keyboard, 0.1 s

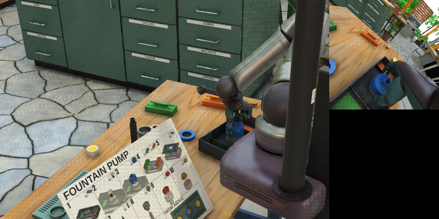R 201 947 1497, 0 100 0, 46 0 89, 69, tips 15 5 124, 24 89 125, 6 89 125, -10 40 66, -22 39 60. Base. Camera 1017, -2 50 86, 100 4 0

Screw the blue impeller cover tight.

> q11
